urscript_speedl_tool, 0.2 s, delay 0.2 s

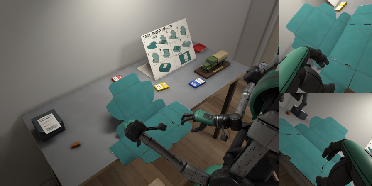R 240 857 742, -50 84 22, -76 -54 37, 47, tips 15 16 124, 24 78 125, 6 78 125, -10 40 66, -21 39 60. L -7 805 632, 3 100 6, 15 5 -99, 47, tips 15 -16 124, 24 -78 125, 7 -78 126, -10 -40 66, -21 -39 59. Base. Camera 919, 0 65 76, 100 0 0

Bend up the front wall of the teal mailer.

speedl(in_tool([0.038, -0.024, 0.047, -0.08, -0.01, 0.02]), a=5) # right
rq_move(131) # right
set_thumb([0.000, 0.000, 0.000]) # right
set_index([0.000, 0.000, 0.000]) # right
set_middle([0.000, 0.000, 0.000]) # right
set_ring([0.000, 0.000, 0.000]) # right
set_little([0.000, 0.000, 0.000]) # right
speedl(in_tool([0.069, -0.162, 0.074, -0.09, -0.07, 0.54]), a=5) # left
rq_move(130) # left
set_thumb([0.000, 0.000, 0.000]) # left
set_index([0.000, 0.000, 0.000]) # left
set_middle([0.000, 0.000, 0.000]) # left
set_ring([0.000, 0.000, 0.000]) # left
set_little([0.000, 0.000, 0.000]) # left
set_base([0.000, 0.000, 0.00])
